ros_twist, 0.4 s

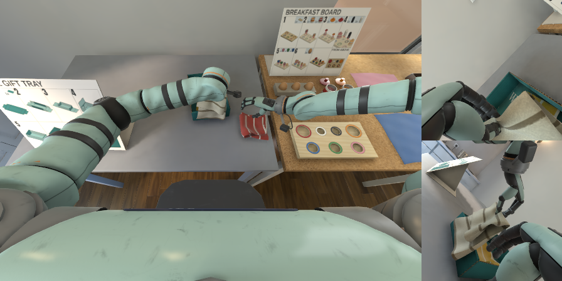R 459 -160 922, 20 36 -91, 46 79 41, 47, tips 13 9 105, 18 69 106, 3 69 106. L 526 -10 962, 17 2 -98, -98 -9 -18, 0, tips 10 -38 101, 17 -48 105, 5 -51 106. Base. Head 0 60. Camera 96 -2 1403, 43 0 -90, 0 -100 0

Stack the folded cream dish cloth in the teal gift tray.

right_twist: {linear: {x: 0.000, y: 0.000, z: 0.000}, angular: {x: 0.00, y: 0.00, z: 0.00}}
right_gripper: {position: 0.047}
right_thumb: {thumb_x: 0.000, thumb_y: 0.000, thumb_z: 0.000}
right_index: {index_x: 0.000, index_y: 0.000, index_z: 0.000}
right_middle: {middle_x: 0.000, middle_y: 0.000, middle_z: 0.000}
left_twist: {linear: {x: 0.072, y: 0.011, z: -0.020}, angular: {x: 0.00, y: 0.00, z: 0.00}}
left_gripper: {position: 0.000}
left_thumb: {thumb_x: 0.000, thumb_y: 0.000, thumb_z: 0.000}
left_index: {index_x: 0.000, index_y: 0.000, index_z: 0.000}
left_middle: {middle_x: 0.000, middle_y: 0.000, middle_z: 0.000}
cmd_vel: {linear: {x: 0.000, y: 0.000}, angular: {z: 0.000}}
head: {pan: 0.00, tilt: 0.00}
